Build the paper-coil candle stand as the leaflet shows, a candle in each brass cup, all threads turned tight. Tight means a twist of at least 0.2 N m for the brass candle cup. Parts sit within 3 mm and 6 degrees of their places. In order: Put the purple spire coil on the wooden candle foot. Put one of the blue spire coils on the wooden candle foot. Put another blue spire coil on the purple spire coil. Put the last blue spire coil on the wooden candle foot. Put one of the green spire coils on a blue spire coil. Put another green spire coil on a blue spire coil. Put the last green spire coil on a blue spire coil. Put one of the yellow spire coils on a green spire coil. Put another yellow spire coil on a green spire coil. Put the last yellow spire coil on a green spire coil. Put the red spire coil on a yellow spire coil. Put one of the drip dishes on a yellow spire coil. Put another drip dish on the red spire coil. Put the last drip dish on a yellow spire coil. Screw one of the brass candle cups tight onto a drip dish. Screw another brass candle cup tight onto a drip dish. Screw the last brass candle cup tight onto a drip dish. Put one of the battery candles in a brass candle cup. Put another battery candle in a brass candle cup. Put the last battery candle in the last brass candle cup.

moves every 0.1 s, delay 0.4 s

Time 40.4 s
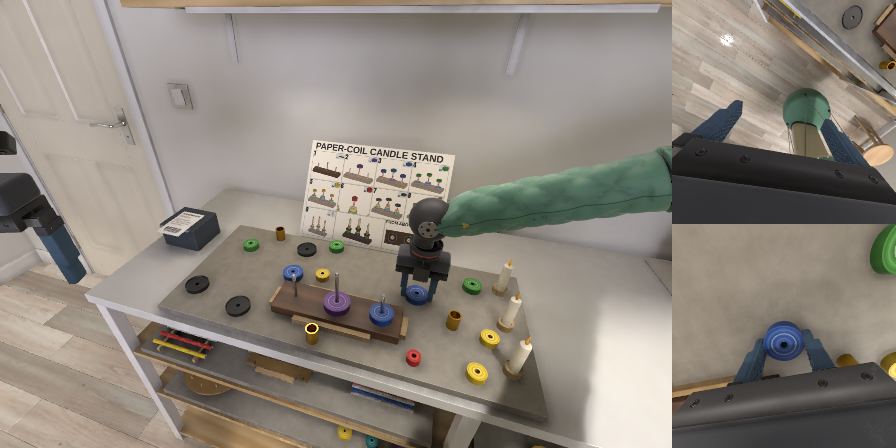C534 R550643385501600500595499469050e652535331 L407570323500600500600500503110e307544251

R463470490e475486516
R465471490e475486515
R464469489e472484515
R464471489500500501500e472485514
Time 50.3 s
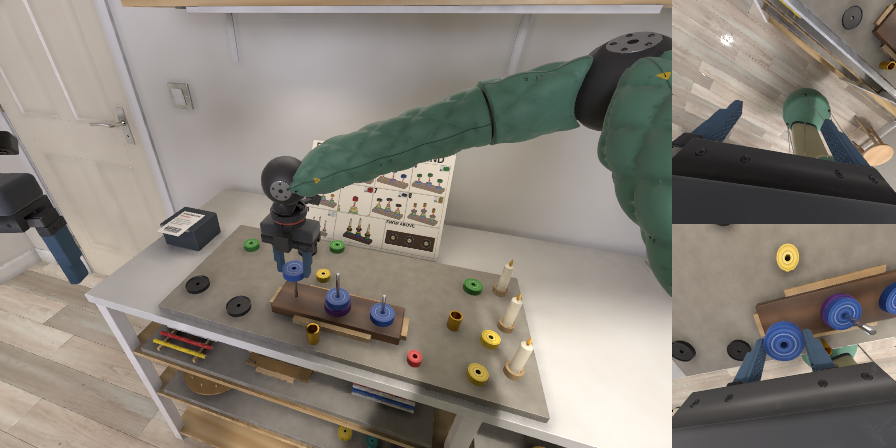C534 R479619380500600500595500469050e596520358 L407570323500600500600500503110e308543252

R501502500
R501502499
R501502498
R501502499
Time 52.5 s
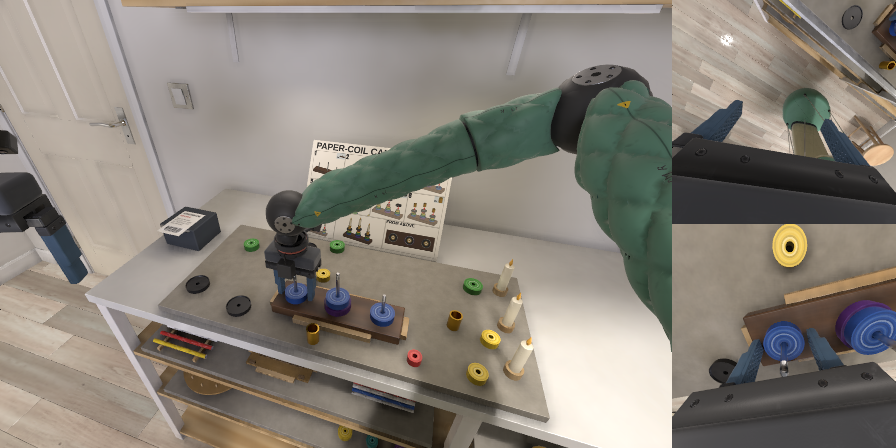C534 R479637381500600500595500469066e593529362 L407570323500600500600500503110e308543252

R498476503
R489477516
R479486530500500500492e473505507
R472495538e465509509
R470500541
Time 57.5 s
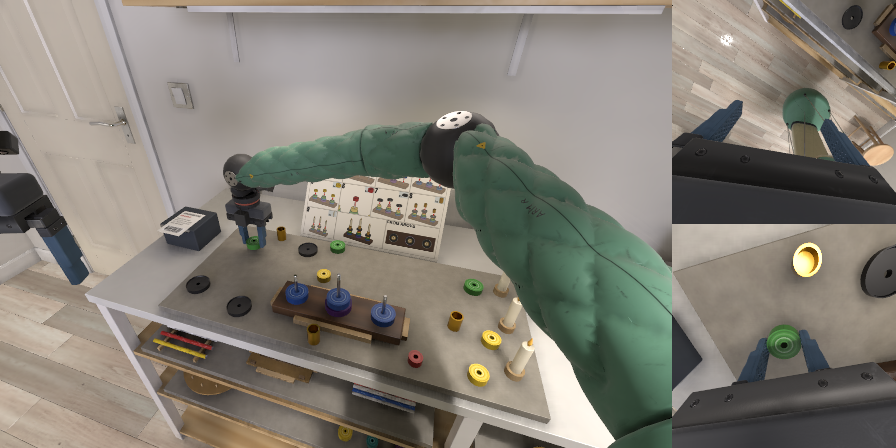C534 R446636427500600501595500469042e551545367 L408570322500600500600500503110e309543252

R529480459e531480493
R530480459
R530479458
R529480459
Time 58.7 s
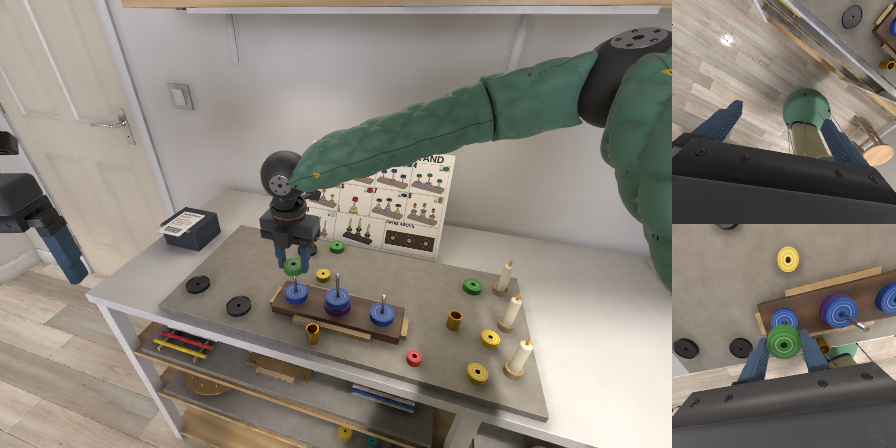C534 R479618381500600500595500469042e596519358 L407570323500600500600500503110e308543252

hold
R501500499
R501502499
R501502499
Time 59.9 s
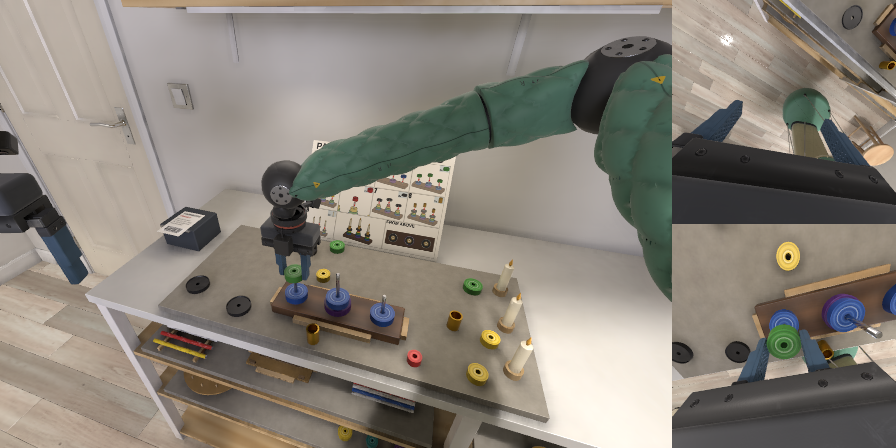C534 R479622381500600500595500469042e595521359 L407570323500600500600500503110e308543252

R501508499
R501516499
R501520499
R501519499
R501514499e494509504
R501509499501500500516
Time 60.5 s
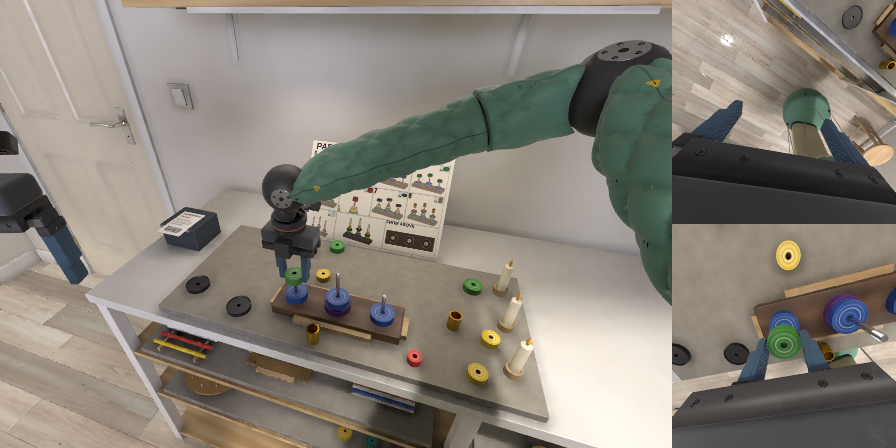C534 R479625381500600500595500469042e595522359 L407570323500600500600500503110e308543252

R501503499
hold
R501499499
hold
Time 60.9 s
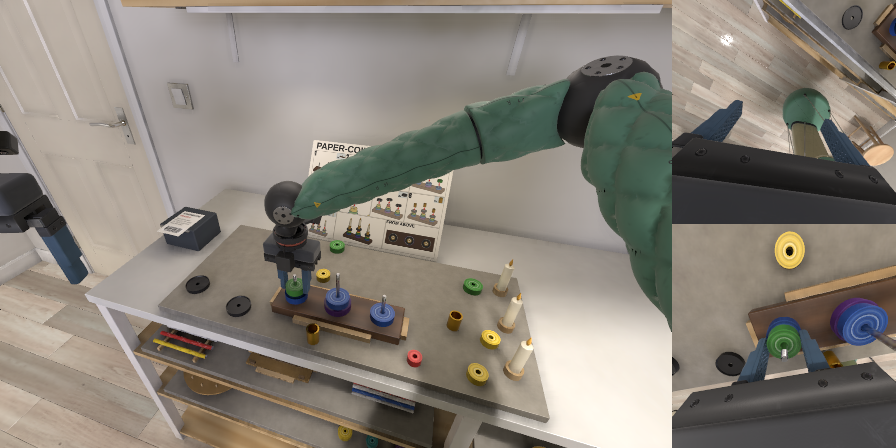C534 R479632381500600500595500469042e594526361 L407570323500600500600500503110e308543252

R501499499
hold
hold
R502488502
R505479507
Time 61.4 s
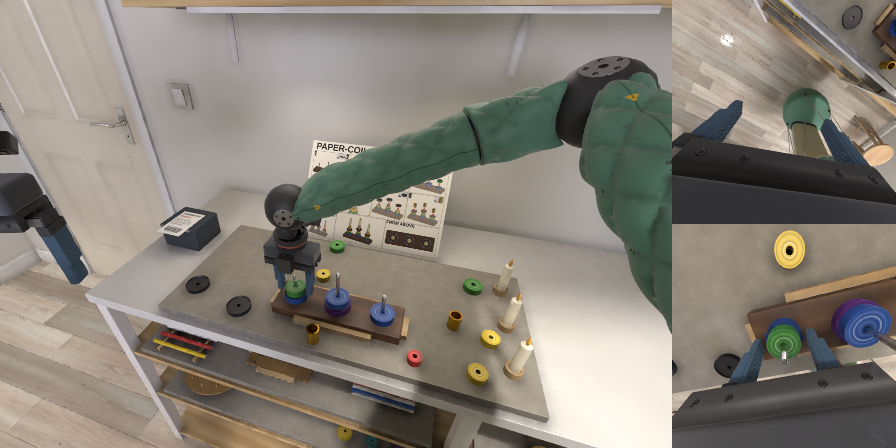C534 R479633381500600500595500469058e593527361 L407570323500600500600500503110e308543252

R512484523
R519496539
R522502547e507514502
R523503548e504513502
R523503548e501514503
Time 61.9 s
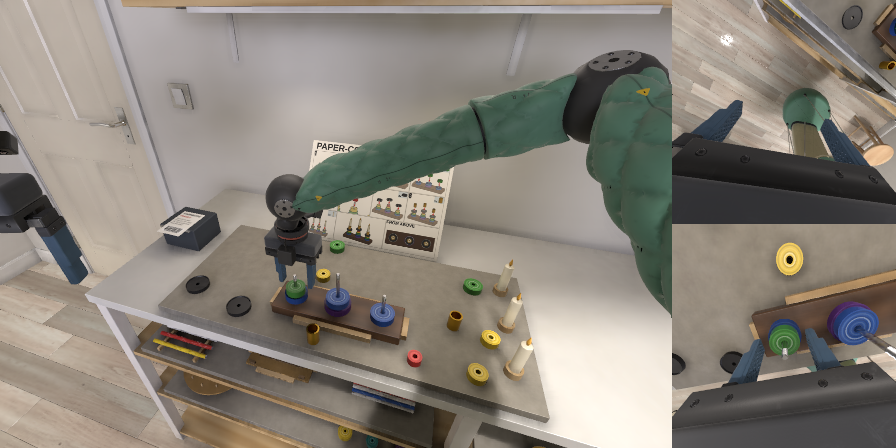C534 R480628383500600501595500469058e595525360 L407570323500600500600500503110e308543252

R522503546e499516504
R522502547e498516504
R522503547e495517505
R520504542e493516505
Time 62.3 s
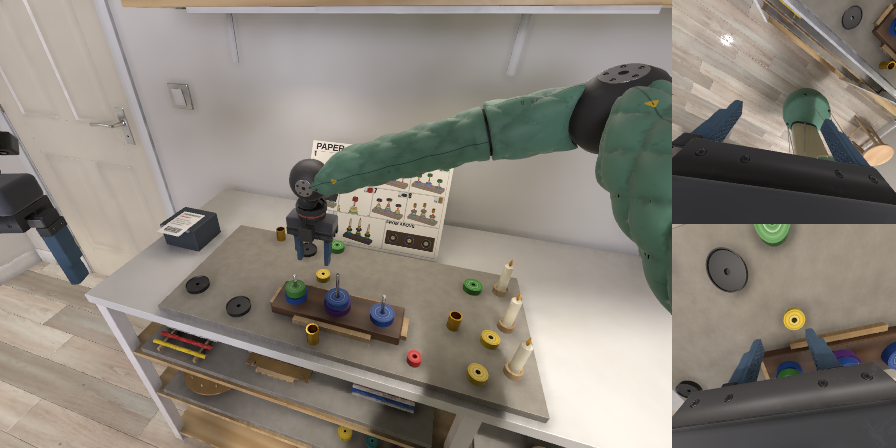C534 R490629404500600500595500469058e599528359 L407570323500600500600500503110e308543252

R517506535
R511510520
R504511507
R501507500
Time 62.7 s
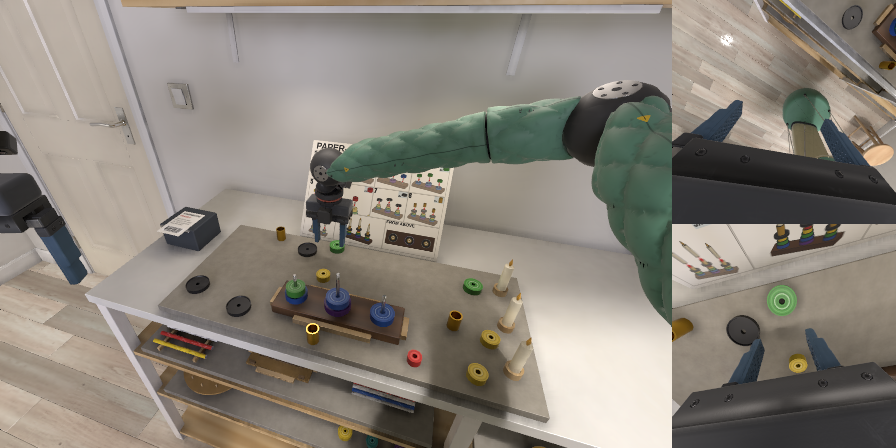C534 R498631423500600500595500469058e601534360 L407570323500600500600500503110e308543252

hold
hold
hold
R502507499
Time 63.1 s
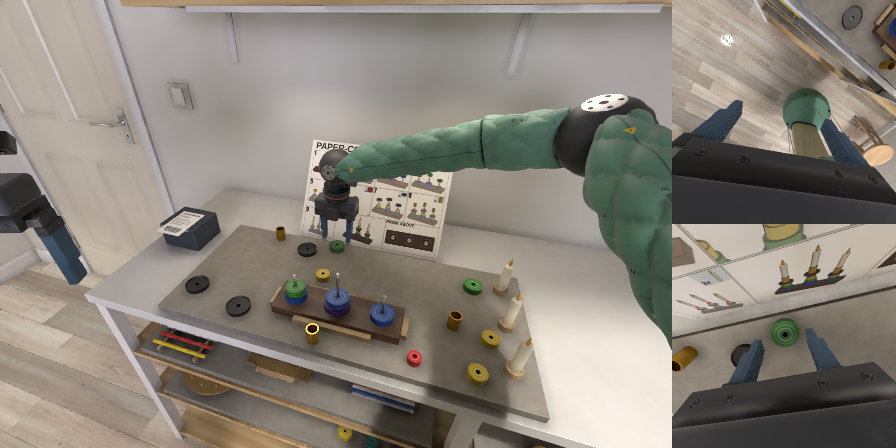C534 R503636433500600500595500469058e600538361 L407570322500600500600500503110e308543251

R502515498
R502516498
R501510499500500501500
R501504499
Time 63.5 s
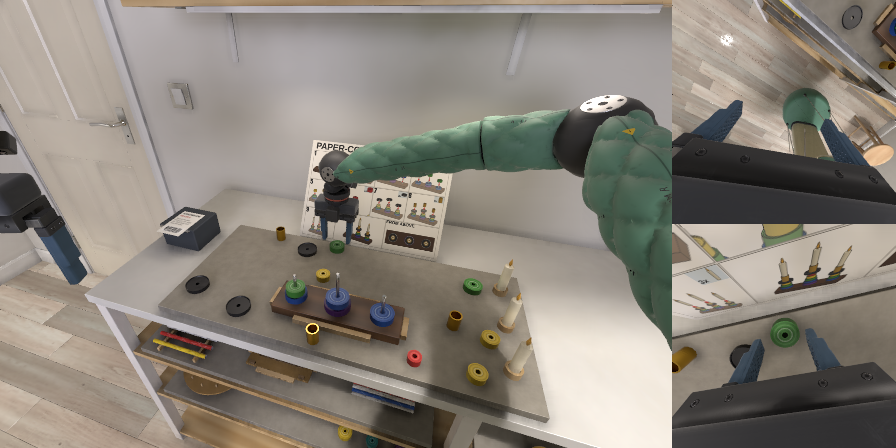C534 R503636433500600501595500469058e600539361 L407570322500600500600500503110e308543251

hold
hold
R501499499500500500460
R501499499500500500460
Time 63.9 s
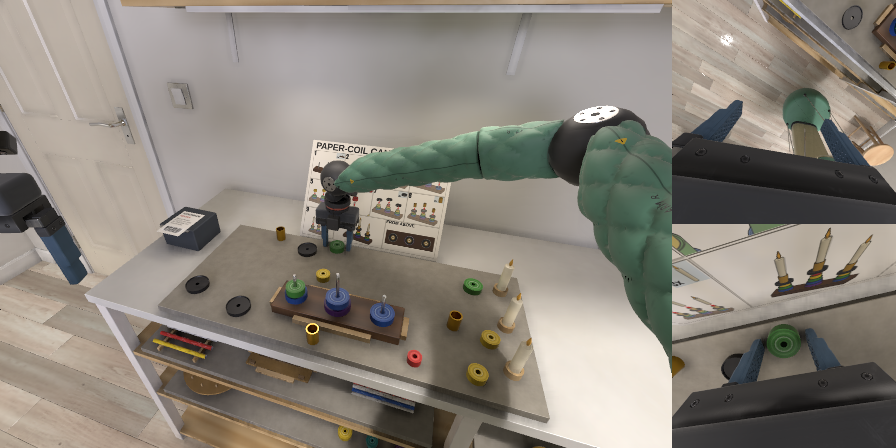C534 R503643432500600500595500469058e600542362 L407570322500600500600500503110e308543251

R500499499500500500460
R501499499500500500460
R501498499500500500490
R501498499500500500490
R501498499500500500490
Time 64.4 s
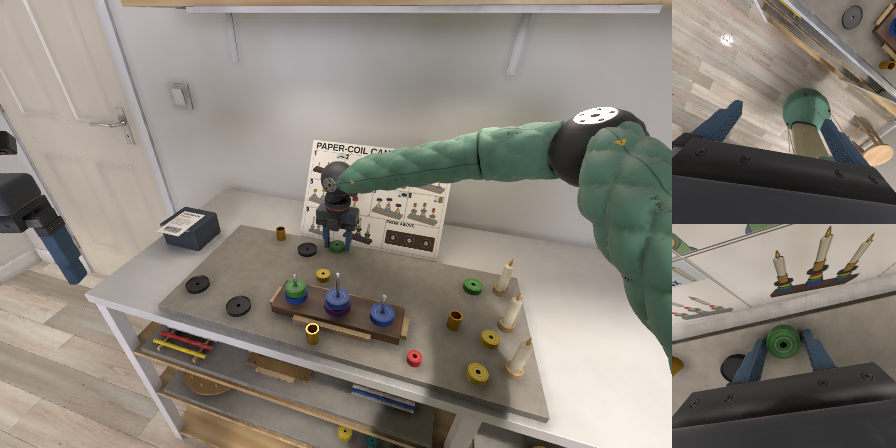C534 R503643432500600500595500469043e600543362 L407570322500600500600500503110e308543251

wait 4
R501487496
R501476491e498488499
R501470477
R501470463
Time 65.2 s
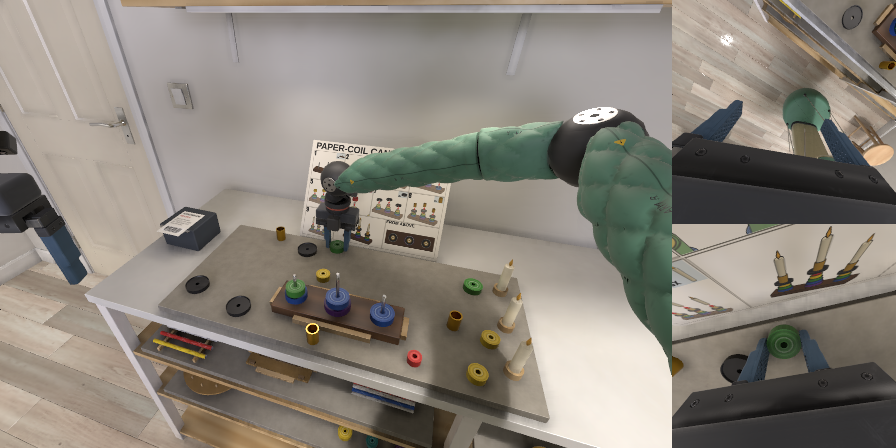C534 R503643432500600500595500469042e600543362 L407570322500600500600500503110e308543251

R501470456
R501473453
R501475453e511483492
R501475452e510481491
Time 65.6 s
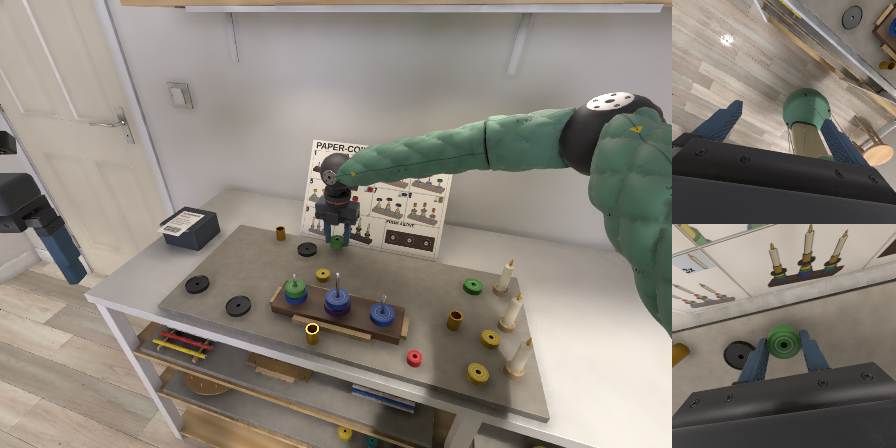C534 R503635427500600500595500469042e602536360 L407570322500600500600500503110e308543251

R501475452e510483491
R501475452e510485491
R501474452e509484491
R501476454e507486492
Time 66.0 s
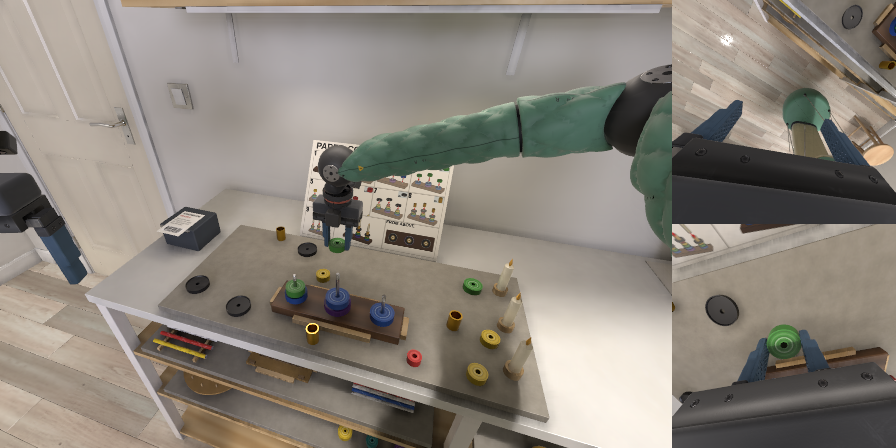C534 R503624408500600501595500469042e611527355 L407570323500600500600500503110e308543252

R501481456e505488493
R501489464
R501500478
R501508492
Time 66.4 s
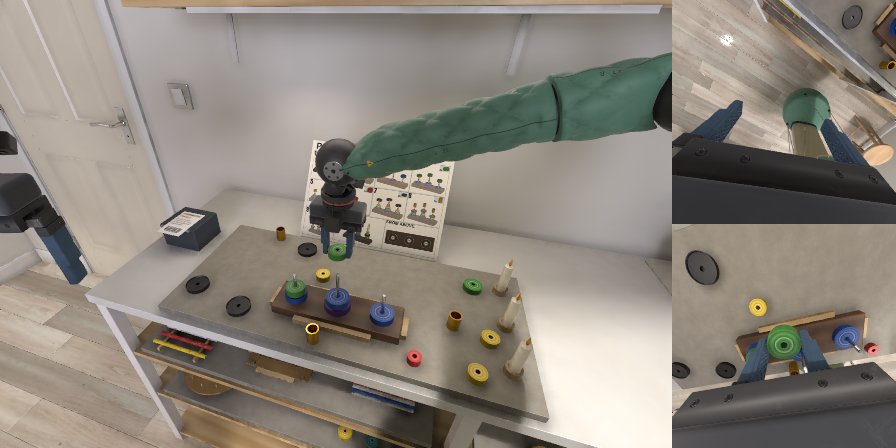C534 R503613388500600501595500469042e617518350 L407570323500600500600500503110e308544252

R501508499
hold
hold
hold
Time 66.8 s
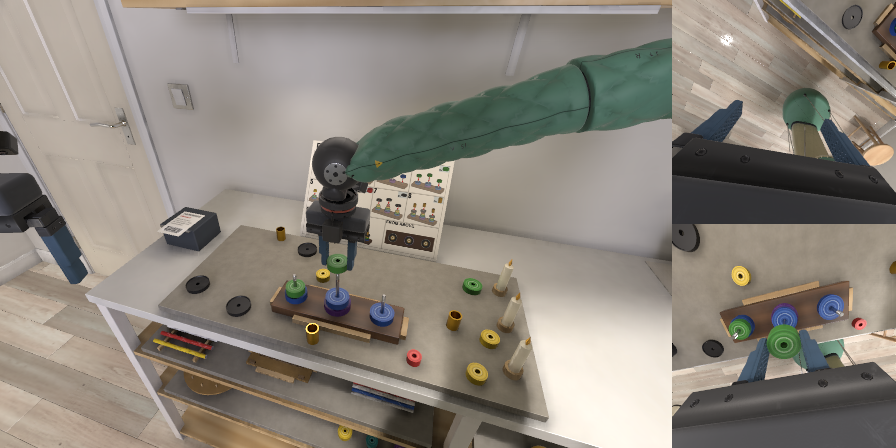C534 R503609373500600500595500469042e620513347 L407570323500600500600500503110e308544252

hold
R501500499
R501502499
R501503499
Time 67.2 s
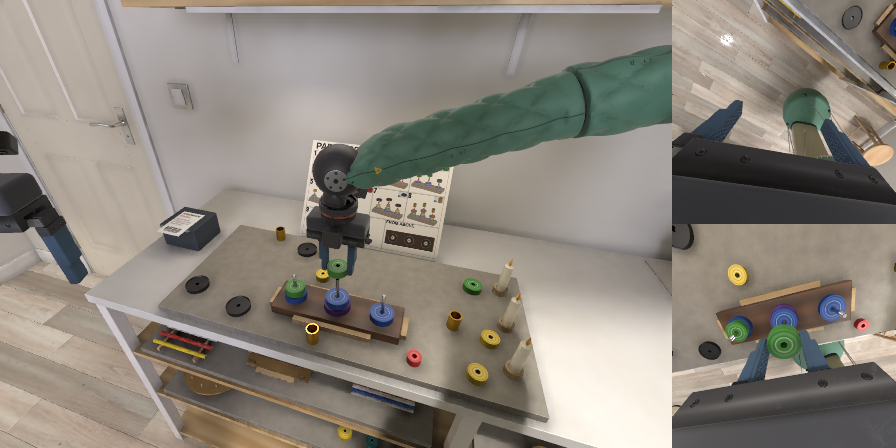C534 R502611373500600500595500469042e620515347 L407570323500600500600500503110e308543252

R501502499
R501502499
R501502499
hold
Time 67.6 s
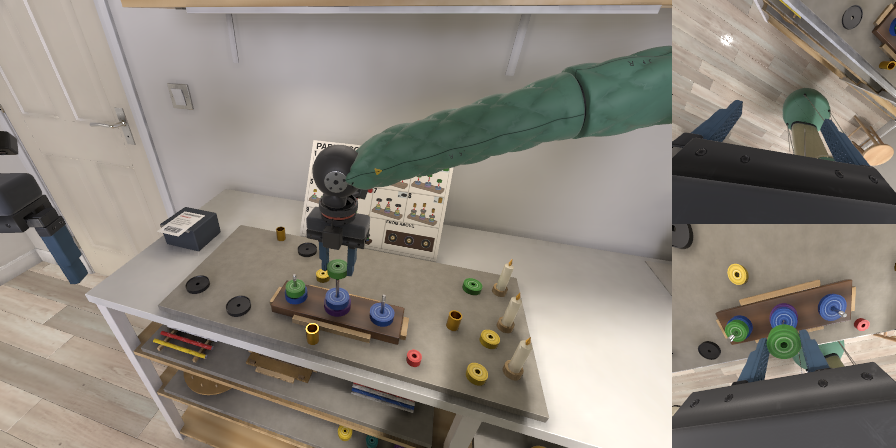C534 R503612373500600500595500469042e619515348 L407570323500600500600500503110e308543252

R501499499
hold
hold
R501507499
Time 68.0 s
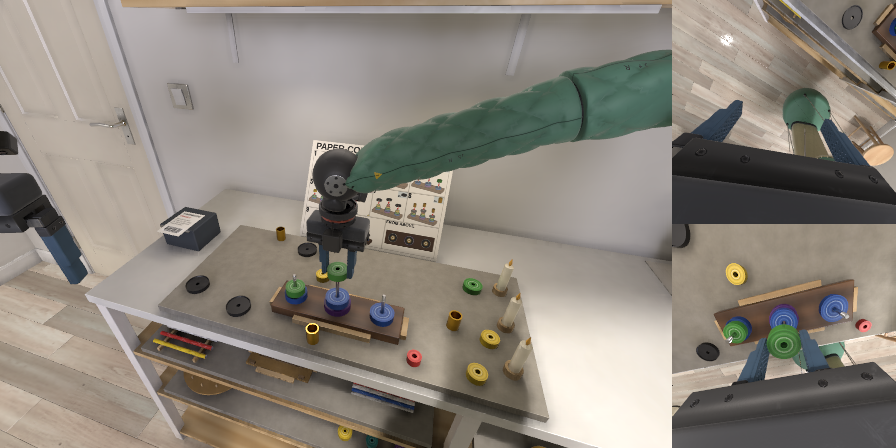C534 R502613373500600500595500469042e619516348 L407570323500600500600500503110e308543252

R501516499
R501521499e492511508
R501523499
R501521499
R501517499
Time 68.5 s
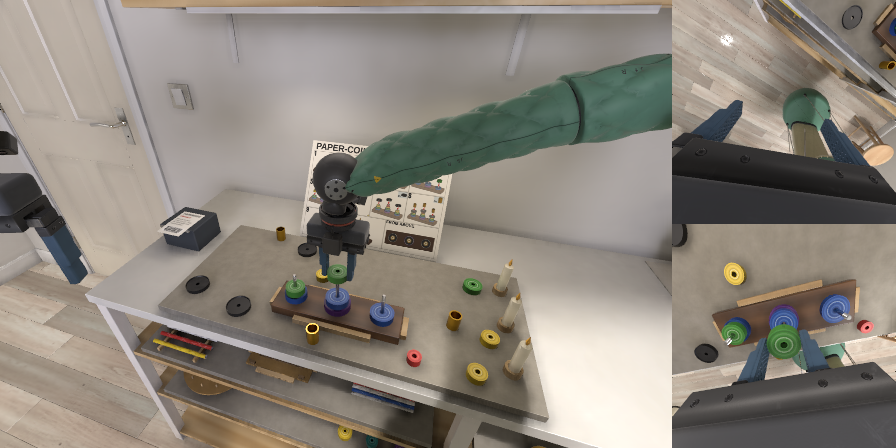C534 R503616373500600500595500469042e619517348 L407570323500600500600500503110e308544252

R501511499
R501508499500500500516
hold
hold
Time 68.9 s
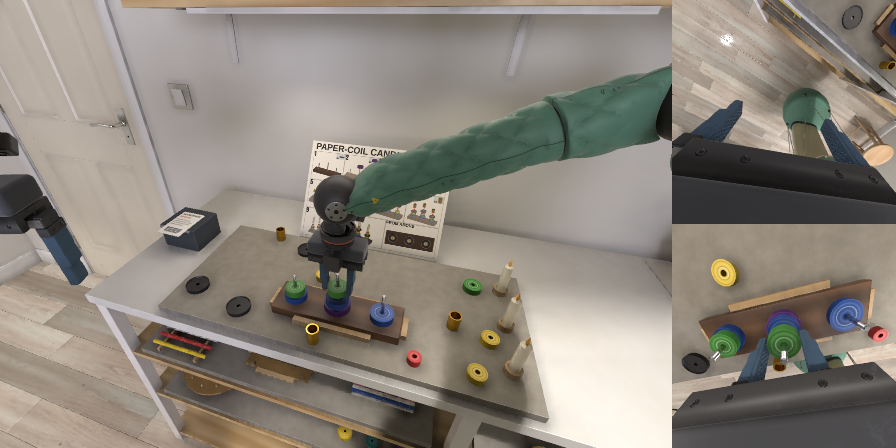C534 R502625373500600500595500469042e617522351 L407570323500600500600500503110e308544252

hold
hold
R501499499
hold
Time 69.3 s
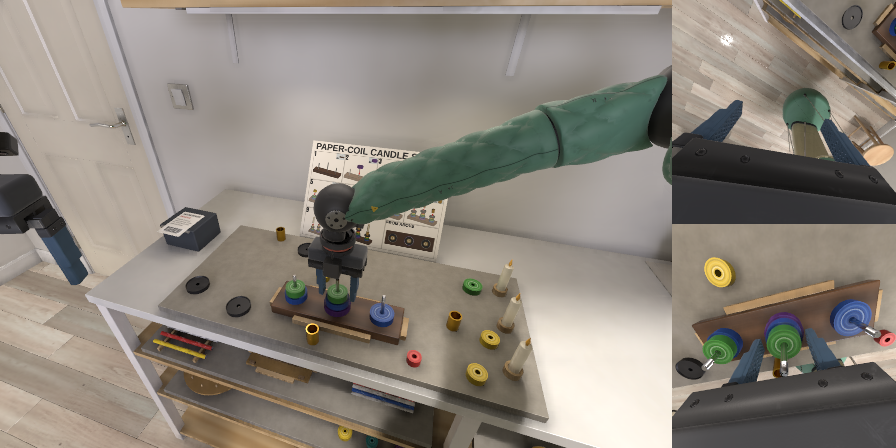C534 R502629373500600500595500469058e617524352 L407570323500600500600500503110e308544252

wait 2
R501487499501505500500
R502474499500509500500e501488496
R507462500500510500500e506482491
R514458502500510500500e513482487
R528469505500511500500e524488483
R540488508500510500500e531500483
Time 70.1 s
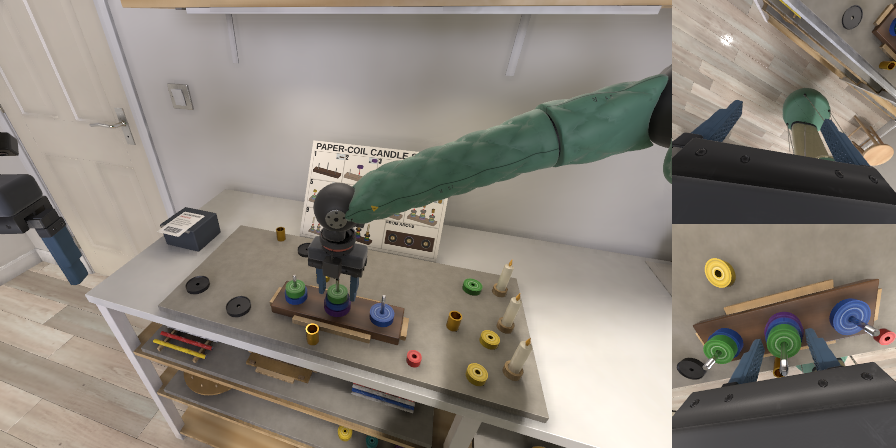C534 R502627373500600500594500466058e617523351 L407570323500600500600500503110e308544252

R547503510500510500500e534509483
R550510511500510500500e533512483
R550513511500510500500e531514483
R549512510500510500500e530513482
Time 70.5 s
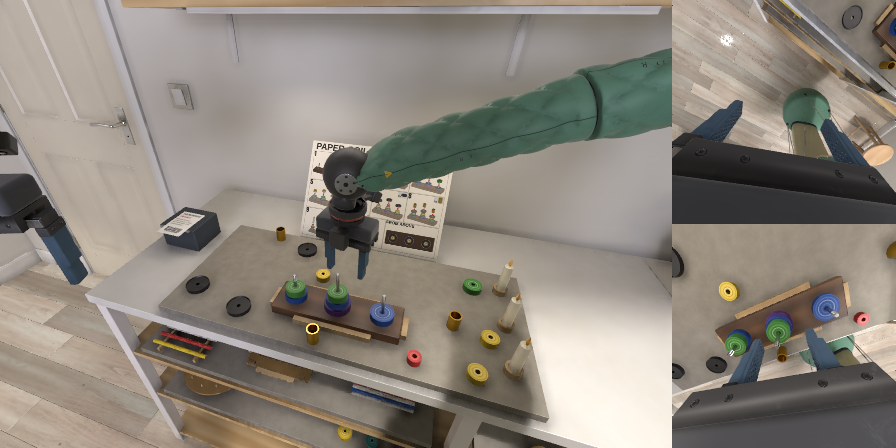C534 R509612375500600500588500452058e625515345 L407570323500600500600500503110e308544252

R548512510500510500500e529514482
R548512510500510500500e528513481
R550513510500511500500
R549512510500510499500
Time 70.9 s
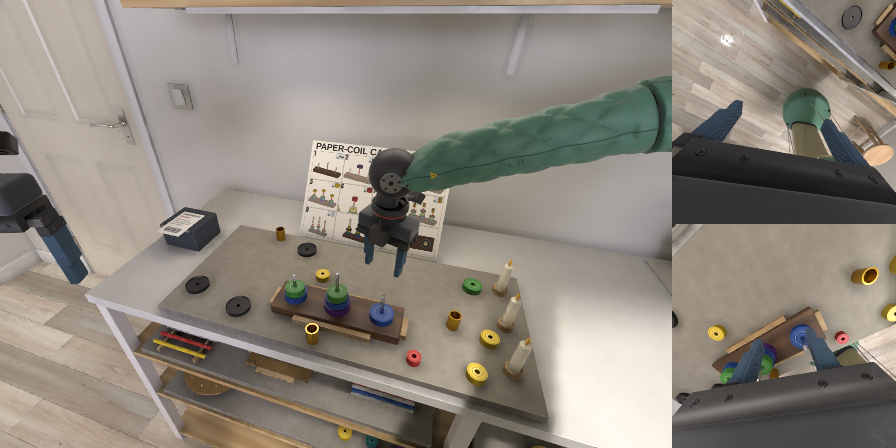C534 R527615379500600500581500441058e640518335 L407570323500600500600500503110e307544252

R548512511500510499500
R547512511500510500500e524522481
R548512510500510500500e524526480
R548512510501509500500
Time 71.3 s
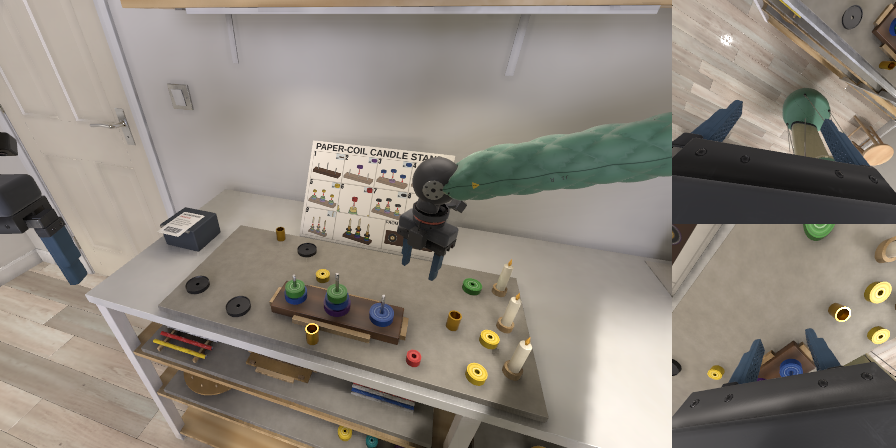C534 R550622384499600500569500427058e655524325 L407570323500600500600500503110e307544252

R543513509501506500500
R535513507
R521514503
R507513501
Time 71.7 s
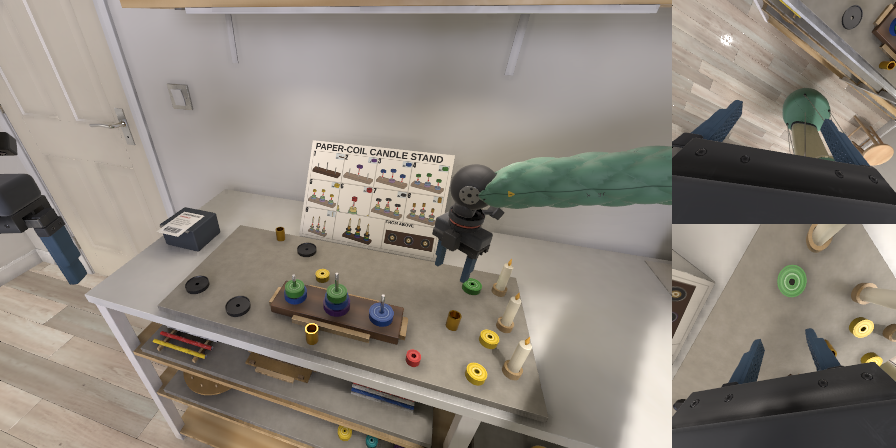C534 R571627389500600499557500418058e666533315 L407570323500600500600500503110e307544252

R500508500
hold
hold
hold
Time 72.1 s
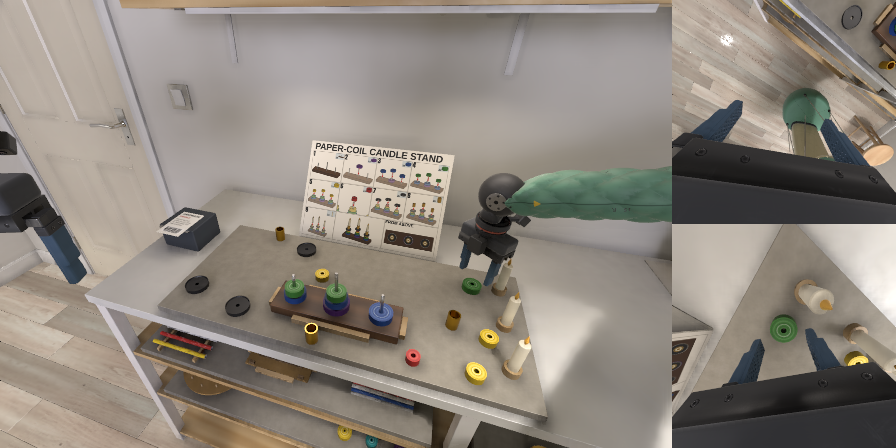C534 R586634392499600500552500415058e672539308 L407570323500600500600500503110e307544252

hold
hold
hold
R499499499
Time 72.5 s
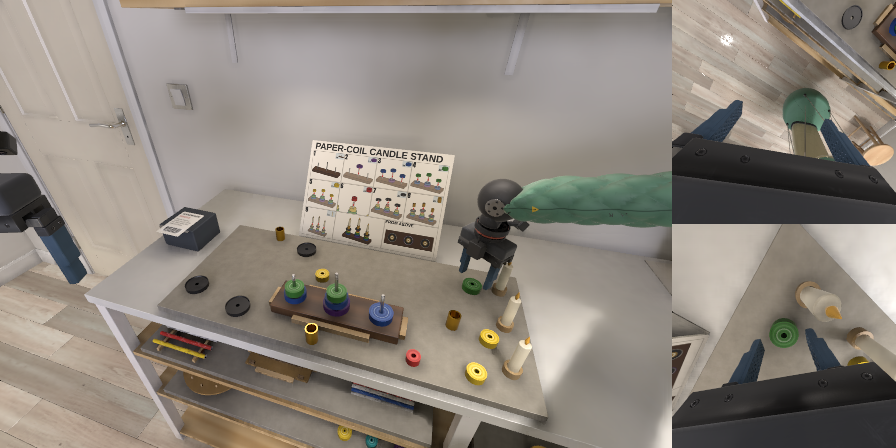C534 R586636392500600500553500415058e672540308 L407570323500600500600500503110e307544252

hold
hold
hold
R501507499
R501515499e493502510
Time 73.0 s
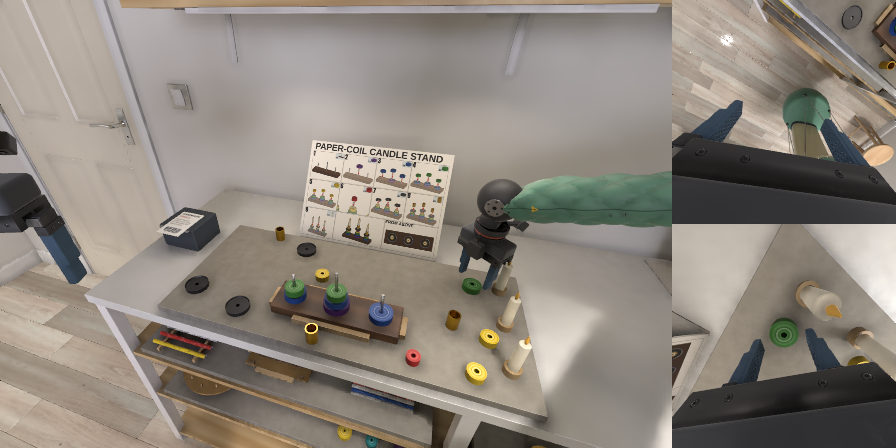C534 R585636392500600500552500415058e672539309 L407570323500600500600500503110e307544252

R500516499e493504511
R500510500
R500505499500500500500
hold
hold
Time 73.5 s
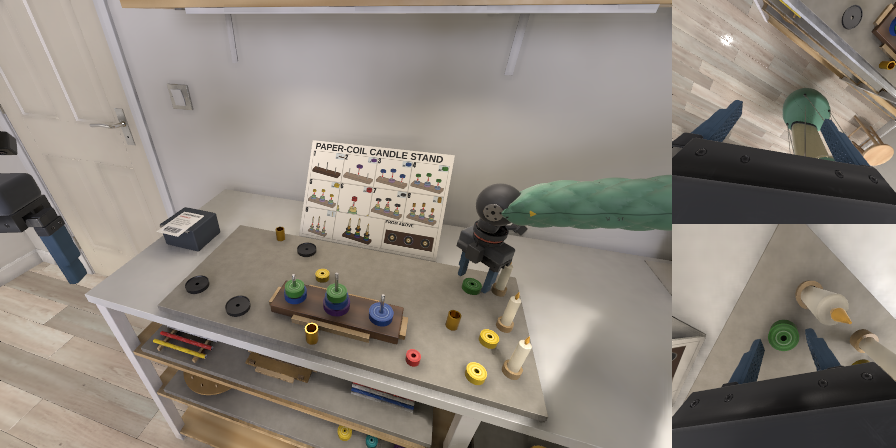C534 R586640392500600500552500415058e671540310 L407570323500600500600500503110e307544252

R501498499500500500460
R501499499500500500460
R500499499500500500460
R500499499500500500490
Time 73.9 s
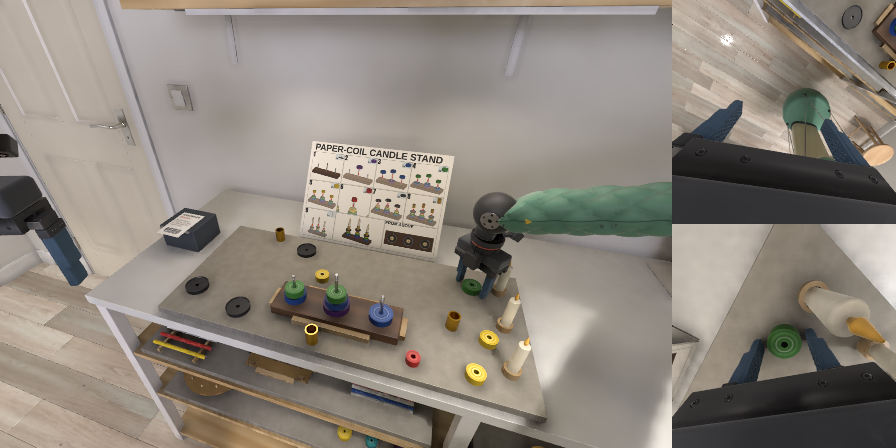C534 R585644392500600500552500415058e671542311 L407571323500600500600500503110e307544251

R500499499500500500490
R500499499500500500490
hold
hold
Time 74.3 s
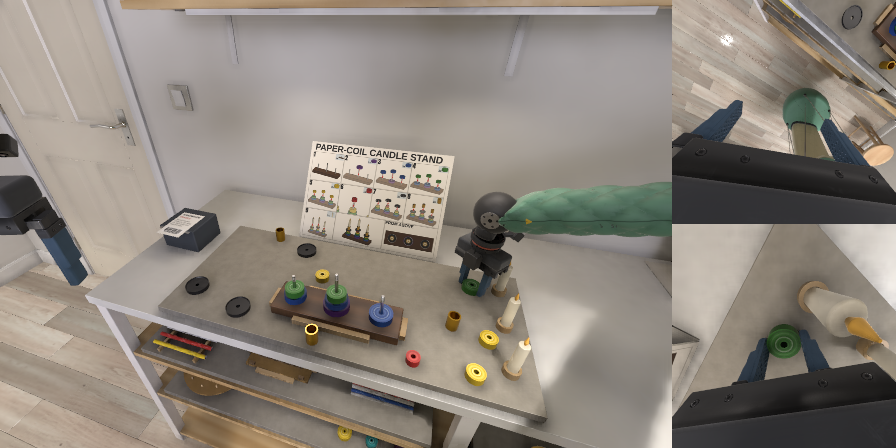C534 R585644392500600500552500415042e671542311 L407571323500600500600500503110e307544252

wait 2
R495489497500496500500
R488480493500492500500
R474477487501491500500
R461479481500491500500e486489516
R456479479500491500500e481485520
R454479479500491500500e479487522
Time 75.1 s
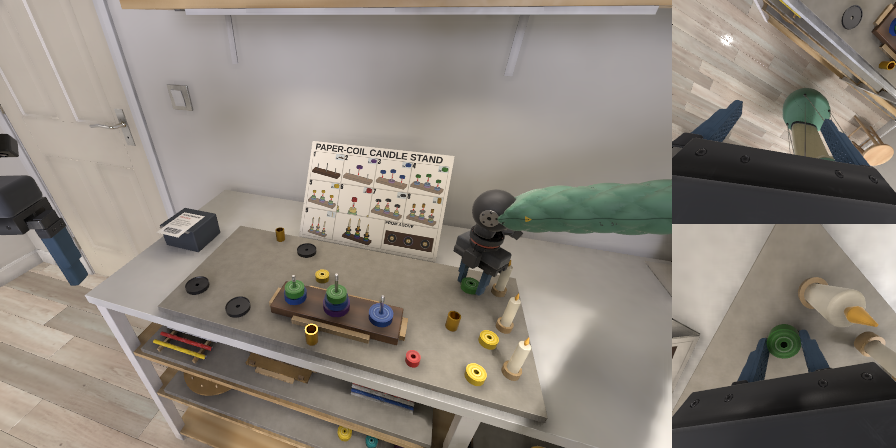C534 R584641392500600500556500417042e671541311 L407571323500600500600500503110e307544251

R455480479500492500500e479488522
R456480478500492500500e478487522
R456480478499491501500e475487523
R456480479499491501500e474486523
